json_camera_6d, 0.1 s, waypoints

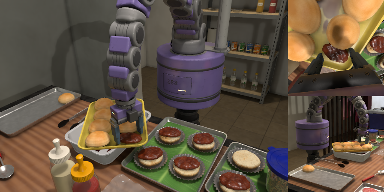R -54 136 818, 4 88 47, 81 -30 50, 84. Base. Camera 592, -4 -89 -46
{"arm": {"position": [-0.054, 0.136, 0.818], "rotation": [-0.579, -0.359, 0.732, 0.814, -0.303, 0.496], "gripper": 0.084}, "base": [0.000, 0.000, 0.000]}

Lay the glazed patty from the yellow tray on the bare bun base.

{"arm": {"position": [-0.054, 0.142, 0.822], "rotation": [-0.574, -0.362, 0.734, 0.818, -0.295, 0.494], "gripper": 0.084}, "base": [0.000, -0.001, 0.000]}
